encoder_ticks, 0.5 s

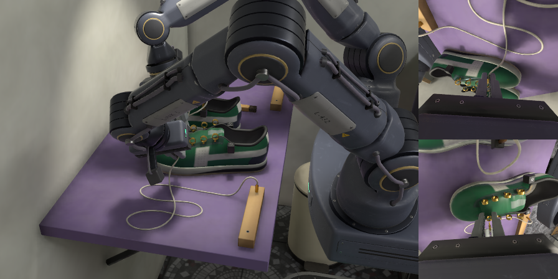R joints -29 52 -6 73 2 75 -66, 469 39 98, -29 15 -95, -96 -8 28, 14. L joints 16 38 16 96 13 58 -88, 457 106 77, -16 -66 -74, 96 8 -28, 5. Torso joints 473. Base. Camera 210 913 645, 18 -82 -54, -98 -22 0
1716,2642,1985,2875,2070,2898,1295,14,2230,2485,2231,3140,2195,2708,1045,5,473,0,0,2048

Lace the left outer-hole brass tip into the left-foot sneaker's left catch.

1718,2641,1985,2880,2069,2895,1293,14,2223,2490,2233,3145,2196,2696,1049,0,473,0,0,2048
